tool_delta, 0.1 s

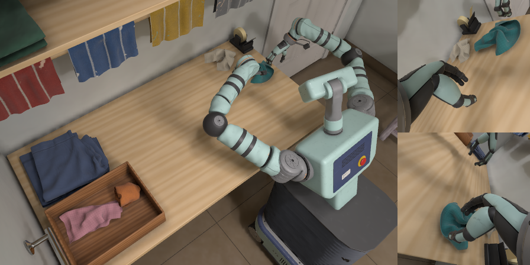R 396 1154 1204, 0 100 0, -94 0 -35, 50, tips 13 8 105, 18 70 105, 4 71 105. L 197 1120 1034, 2 100 -8, 27 -8 -96, 33, tips 13 -17 104, 18 -62 105, 4 -63 105. Base. Camera 2052, 1 83 56, 100 -2 0

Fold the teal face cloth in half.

R485501501501499495501t500499500i500500500m500500500 L515486506501500518501t500500500i500500500m500500500 B500500500
